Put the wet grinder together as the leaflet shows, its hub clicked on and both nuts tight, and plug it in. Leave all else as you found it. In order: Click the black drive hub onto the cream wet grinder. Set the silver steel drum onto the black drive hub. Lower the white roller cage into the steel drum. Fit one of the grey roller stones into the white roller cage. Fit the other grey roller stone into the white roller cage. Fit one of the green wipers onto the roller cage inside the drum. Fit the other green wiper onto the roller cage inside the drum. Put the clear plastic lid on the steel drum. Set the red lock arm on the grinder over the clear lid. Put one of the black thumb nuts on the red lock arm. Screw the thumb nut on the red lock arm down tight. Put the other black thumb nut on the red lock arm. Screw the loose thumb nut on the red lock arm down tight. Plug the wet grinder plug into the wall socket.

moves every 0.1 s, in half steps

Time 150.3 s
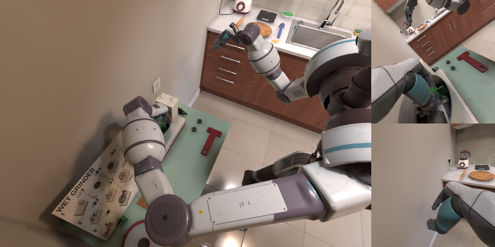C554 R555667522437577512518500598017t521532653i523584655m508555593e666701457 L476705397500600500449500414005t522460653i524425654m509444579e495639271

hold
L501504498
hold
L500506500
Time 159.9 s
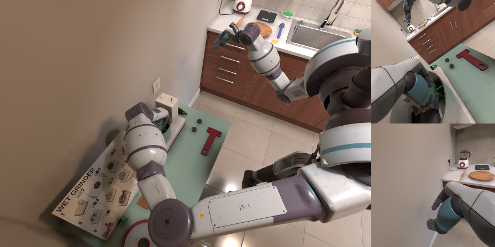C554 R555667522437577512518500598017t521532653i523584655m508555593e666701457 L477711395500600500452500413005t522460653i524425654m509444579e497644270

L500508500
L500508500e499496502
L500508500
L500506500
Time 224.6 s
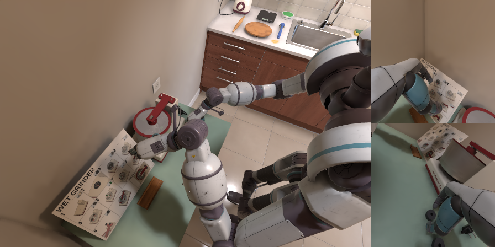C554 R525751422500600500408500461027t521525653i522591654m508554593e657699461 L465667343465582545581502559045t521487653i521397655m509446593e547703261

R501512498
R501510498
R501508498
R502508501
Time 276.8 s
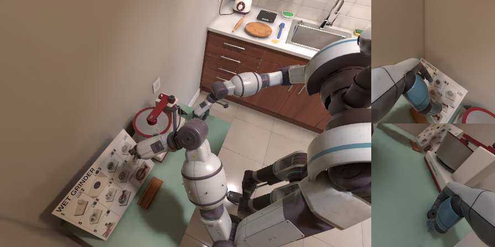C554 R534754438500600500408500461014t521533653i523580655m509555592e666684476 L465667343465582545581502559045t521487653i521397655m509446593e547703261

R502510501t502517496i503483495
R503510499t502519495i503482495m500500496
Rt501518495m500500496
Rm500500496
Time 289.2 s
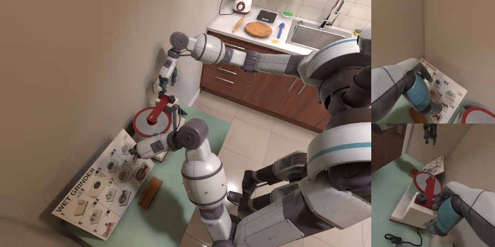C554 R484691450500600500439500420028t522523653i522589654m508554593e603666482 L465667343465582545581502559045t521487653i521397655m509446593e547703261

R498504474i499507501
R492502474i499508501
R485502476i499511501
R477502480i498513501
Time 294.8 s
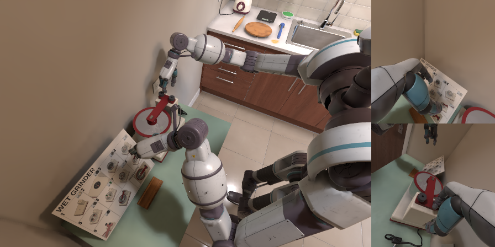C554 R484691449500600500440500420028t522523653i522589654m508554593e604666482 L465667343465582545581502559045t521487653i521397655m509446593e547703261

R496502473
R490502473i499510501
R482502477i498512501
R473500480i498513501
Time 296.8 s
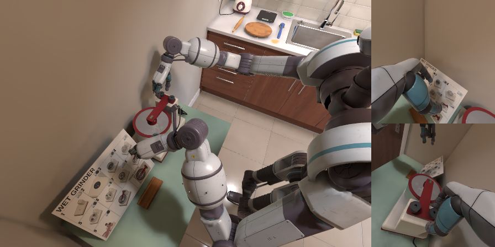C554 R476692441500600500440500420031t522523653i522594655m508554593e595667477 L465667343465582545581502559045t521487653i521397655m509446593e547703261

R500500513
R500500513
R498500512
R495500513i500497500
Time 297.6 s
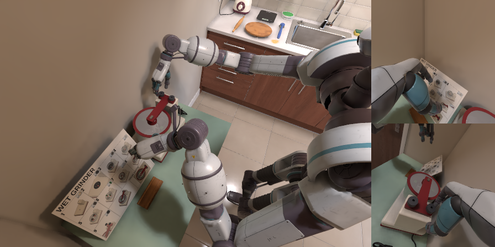C554 R474692445500600500440500420032t522523653i521597655m508554593e594666477 L465667343465582545581502559045t521487653i521397655m509446593e547703261

R499500515i501492499
R501500515i501491499
R503500516i501491499
R508500513i501491499
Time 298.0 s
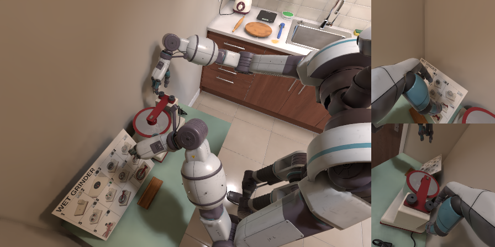C554 R474692448500600500440500420031t522523653i521595655m508554593e594665478 L465667343465582545581502559045t521487653i521397655m509446593e547703261

R509500511i501491499
R509500510
R512500508
R514500507
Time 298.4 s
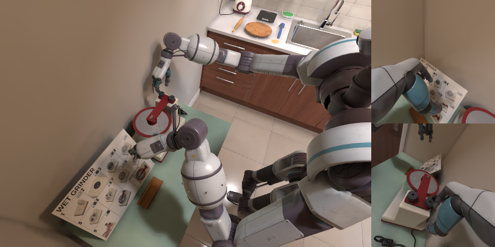C554 R475692451500600500439500421030t522523653i522592654m508554593e596665479 L465667343465582545581502559045t521487653i521397655m509446593e547703261

R515500505
R514500503i500497500
R514500503i500499500
R513500500i500501500
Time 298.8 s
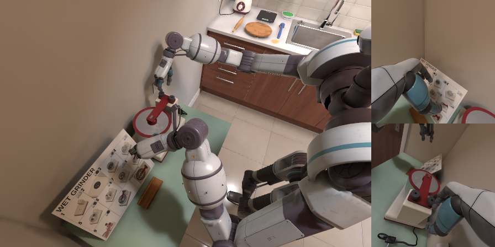C554 R478692452500600500439500420027t522523653i522587654m508554593e598665480 L465667343465582545581502559045t521487653i521397655m509446593e547703261

R513500498i499502500
R514502496i499504501
R513502494i499505501
R511502493i499505501
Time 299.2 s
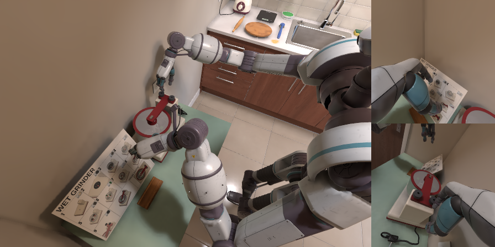C554 R480692452500600500439500420028t522523653i522589654m508554593e600666481 L465667343465582545581502559045t521487653i521397655m509446593e547703261

R511502491i499506500
R512502489i499507500
R508502488
R507502486i499508501
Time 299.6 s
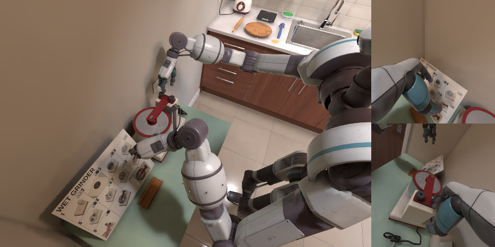C554 R482692451500600500439500420028t522523653i522589654m508554593e602666481 L465667343465582545581502559045t521487653i521397655m509446593e547703261

R505502485i499509501
R504502482i498510501
R501502484i498510501
R498504482i498511501
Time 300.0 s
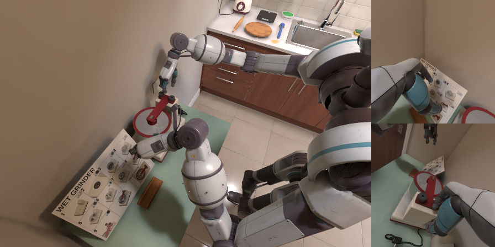C554 R484692449500600500440500420028t522523653i522589654m508554593e603667481 L465667343464582545581502559045t521487653i521397655m509446593e547703261

R496504482i498512500
R497504478i498514500
R495504477i498516500
R492502480i497518501
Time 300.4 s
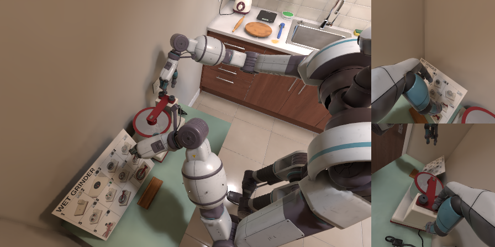C554 R484692447500600500440500420027t522523653i522587654m508554593e603667481 L465667343464582545581502559045t521487653i521397655m509446593e547703261

R487502481i497519501
R486502480i497522501
R499502502500500500500i497524501
Ri496527501
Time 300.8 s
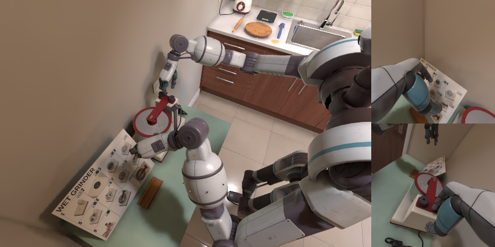C554 R484692446500600500440501420027t522523653i523587654m508554593e603667481 L465667343464582545581502559045t521487653i521397655m509446593e547703261

R496502501i496526500
hold
Ri496523499
hold
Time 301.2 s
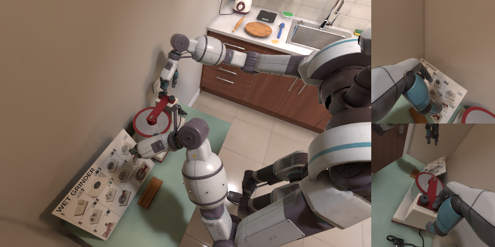C554 R485692447501600500440501420029t522523653i522592654m508554593e604667481 L465667343464582545581502559045t521487653i521397655m509446593e547703261

R496502494i495523499
R504500499
R504500489
R493500464
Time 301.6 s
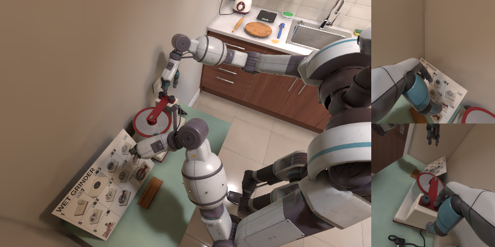C554 R487692446500600500440500420037t522523653i520606655m508554593e605668482 L465667343464582545581502559045t521487653i521397655m509446593e547703261

R474500453i497511499
R457500458i500496500
R449502476i502483501
R446504496i502482500
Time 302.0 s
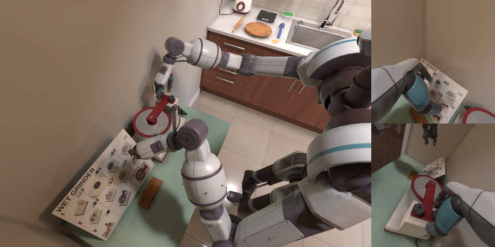C554 R477692439501600500440501420035t522523653i520603655m508554593e597668477 L465667343464582545581502559045t521487653i521397655m509446593e547703261

R458504507i502487500
R480502504
hold
Ri500499500
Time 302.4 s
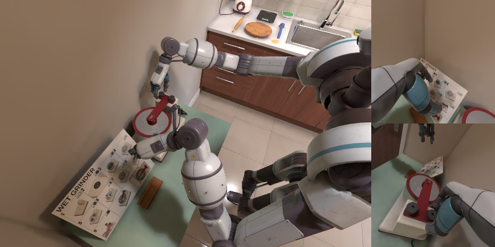C554 R473693440501600500440501420031t522523653i522594655m508554593e592667475 L465667343465582545581502559045t521487653i521397655m509446593e547703261

hold
hold
hold
R501500503
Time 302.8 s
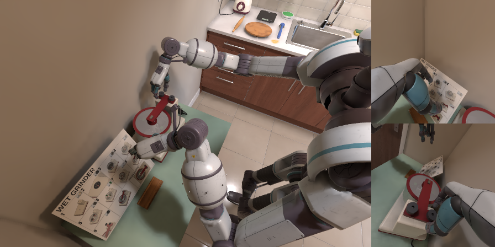C554 R473693440500600500440500420031t522523653i522594654m508554593e593667475 L465667343465582545581502559045t521487653i521397655m509446593e547703261

hold
hold
hold
R502500501t500503500i500497500
R504500501t500504500i500496500
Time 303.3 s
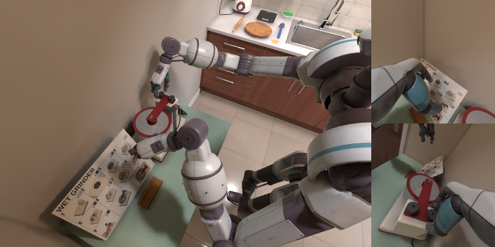C554 R474693440500600500440500420030t522523653i522594655m508554593e593667476 L465667343465582545581502559045t521487653i521397655m509446593e547703261

Rt500504500i500496500
Rt500504500i500496500
Rt500503500i501496500
Rt500503500i501496500
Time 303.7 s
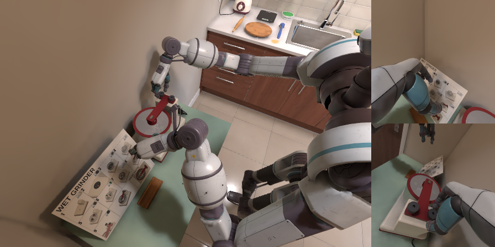C554 R474693440500600500440500420024t522527653i522589655m508554593e593667476 L465667343465582545581502559045t521487653i521397655m509446593e547703261

Rt499504500i500496500
Rt500504500i500496500
Rt500504500i500496500
Rt500504500i500496500
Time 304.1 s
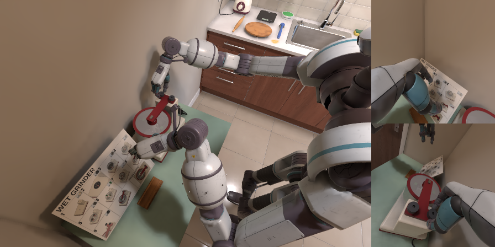C554 R474693440500600500440500420017t522532653i523585655m508554593e593667476 L465667343465582545581502559045t521487653i521397655m509446593e547703261

Rt500504500i500501500
Rt500504500
Rt500499500i500498500
Rt501513496i502483496m500500498
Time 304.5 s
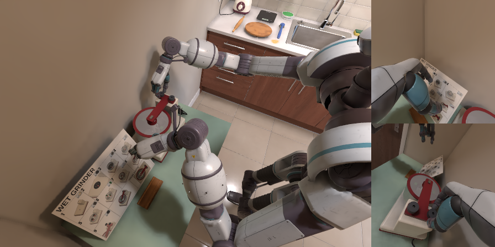C554 R474693440500600500440500420014t522535653i523586655m508554593e593667476 L465667343465582545581502559045t521487653i521397655m509446593e547703261

Rt502527491i504470491m500499496
Rt504535487i507463486
Ri506465486m500500496
Rt503532488i506468488m500500496
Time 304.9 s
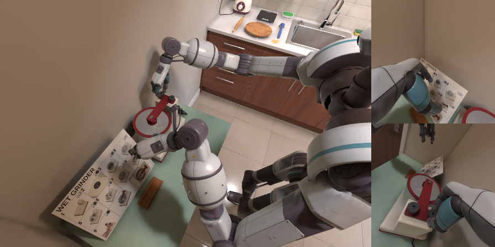C554 R474693440500600500440500420010t522537653i523582655m508554589e593668476 L465667343465582545581502559045t521487653i521397655m509446593e547703261

Rt503533487i505467487m500500496
Rt507534487i496467486m500500496
R497500503499504502500t509534487i502467486m500500496
R496500507499518502500i506467487m500500496
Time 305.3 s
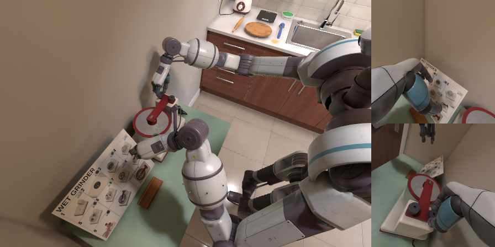C554 R475693439500600500439500421010t519536653i523580654m508554583e594668476 L465667343464582546581502559045t521487653i521397655m509446593e547703261

R496500507500530500500
R496500505502536501500m500501497
R496500505501538503500
R496500505501538503500
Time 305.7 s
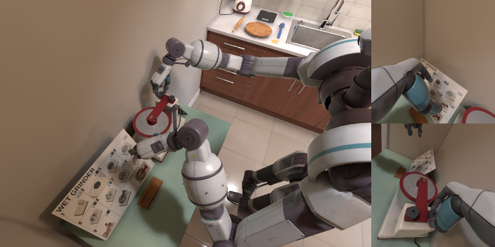C554 R475693439500600500423500437010t519537653i525581655m508555580e598670477 L465667343464582546581502559045t521487653i521397655m509446593e547703261

R496500507499540502500
R496500507499540502500t510535486m500501499
R497500508502536501500
R497500509502528501500
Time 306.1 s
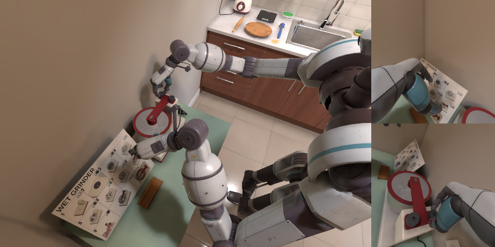C554 R475693439500600499410500456010t517537652i525580655m508556579e601672477 L465667343464582546581502559045t521487653i521397655m509446593e547703261

R497500509501520503500t513535487
R497500509501516503500
R497500509502516501500
R499502502500500500500t514535486
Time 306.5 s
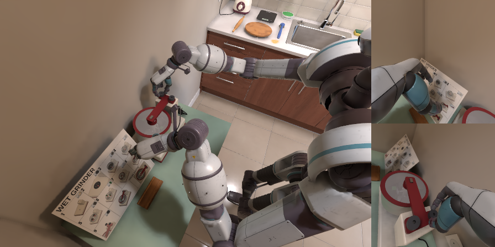C554 R475693439500600500405500468010t517537652i526580655m508556578e602674476 L465667343464582545581502559045t521487653i521397655m509446593e547703261

hold
hold
hold
Rt514535486
hold
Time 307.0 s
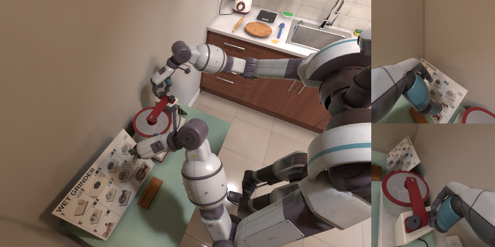C554 R475693439500600499406500465010t519537652i525580654m508556578e603673476 L465667343465582545581502559045t521487653i521397655m509446593e547703261

R497500508500512500500
R498500512502526501500
R498500512502534501500
R499500510502538501500
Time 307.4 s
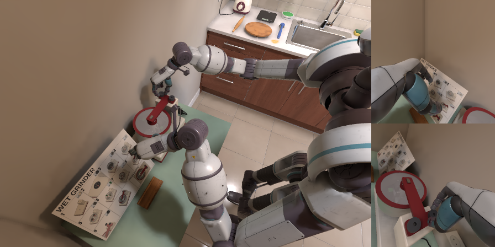C554 R474693439500600499402500478010t521537653i526580655m508556578e603675476 L465667343464582545581502559045t521487653i521397655m509446593e547703261

R498500512502538501500
R498500512502538501500
R498500512502528501500
R500500513502516501500t514535486
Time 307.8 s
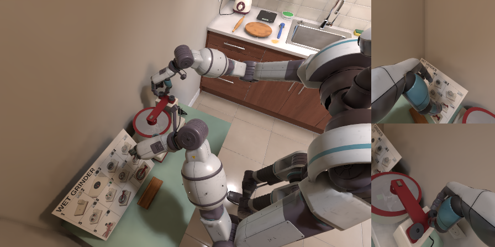C554 R474693439500600499400500499010t520537653i526580655m508556578e603677474 L465667343464582546581502559045t521487653i521397655m509446593e547703261

R500500513
hold
Rt515536486
R500500513500510500500
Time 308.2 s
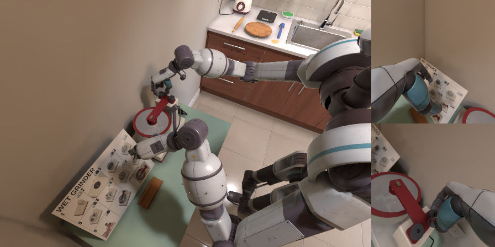C554 R474693439500600500400500501010t520537653i526580655m508556578e603677473 L465667343465582546581502559045t521487653i521397655m509446593e547703261

R500500513500518500500
R500500513503524499500t516536485
R501500511503526499500
R502500507500520500500
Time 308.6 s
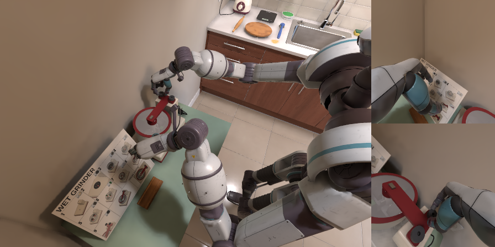C554 R474693439500600499401500514011t522536653i526581655m508556578e602678472 L465667343465582545581502559045t521487653i521397655m509446593e547703261

hold
hold
R501500509503504499500
R501500503500500500500t506533486
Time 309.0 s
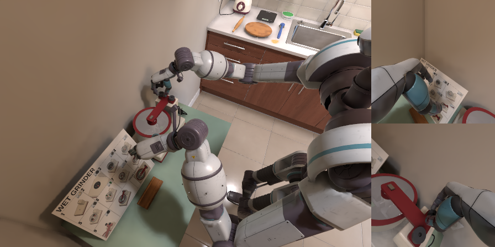C554 R474693439500600500401500516009t529538652i525580654m508556578e602679471 L465667343465582545581502559045t521487653i521397655m509446593e547703261

hold
hold
hold
hold
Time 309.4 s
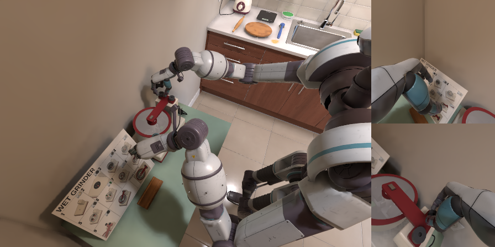C554 R474693439499600499401499515009t529538652i525580654m508556578e602679471 L465667343465582545581502559045t521487653i521397655m509446593e547703261

R500500500500500500500t505533487i504468487
hold
hold
hold
R500500500500500500500
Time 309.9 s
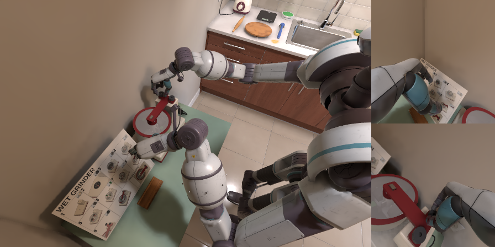C554 R474693439499600499401499514009t527538652i524580654m508556578e602679471 L465667343465582545581502559045t521487653i521397655m509446593e547703261

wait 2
Rt505533487
hold
Rt502517495i502483495
Rt501500500i500499500
Ri500501500
